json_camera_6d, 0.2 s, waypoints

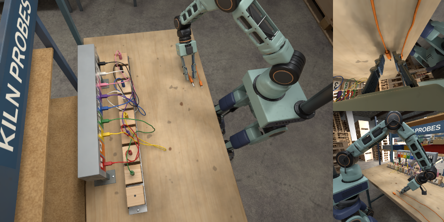R 133 -198 1172, 19 87 45, 94 -30 17, 30. Base. Camera 1008, 4 -41 -91
{"arm": {"position": [0.133, -0.198, 1.172], "rotation": [-0.286, -0.393, 0.874, 0.939, -0.296, 0.175], "gripper": 0.030}, "base": [0.000, 0.000, 0.000]}

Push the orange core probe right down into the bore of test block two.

{"arm": {"position": [0.133, -0.193, 1.178], "rotation": [-0.286, -0.394, 0.874, 0.939, -0.294, 0.175], "gripper": 0.029}, "base": [0.000, 0.000, 0.000]}
